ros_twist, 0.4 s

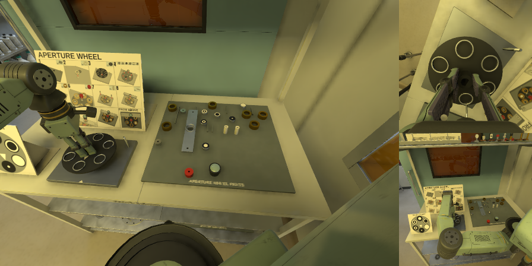R 694 134 882, 0 0 -100, 100 -9 0, 28. Base. Camera 226 -38 1309, 59 -32 -74, -48 -88 0

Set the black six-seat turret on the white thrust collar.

twist: {linear: {x: 0.001, y: 0.000, z: -0.019}, angular: {x: 0.00, y: 0.00, z: 0.00}}
gripper: {position: 0.019}
cmd_vel: {linear: {x: 0.000, y: 0.000}, angular: {z: 0.000}}
